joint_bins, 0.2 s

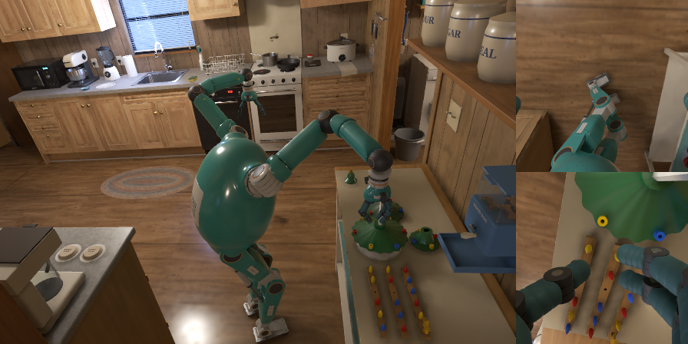R joints 141 22 106 105 59 83 95, 350 -510 216, -1 0 -100, 99 -12 -1, 21, tips 0 -18 143, 12 19 145, -12 21 146. L joints 76 146 -54 111 -52 93 -32, 237 525 270, 0 0 -100, 89 -46 0, 126, tips 0 75 145, 12 -74 147, -12 -74 147. Torso joints 435. Base. Camera -233 -1244 1000, 22 82 -53, 94 -32 -12

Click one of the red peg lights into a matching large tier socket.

111 143 139 109 141 123 133 64 128 123 129 128 131 129 128 131 129 128 128 128 128 128 128 128 255 128 128 128 128 128 128 128 128 128 128 128 128 128
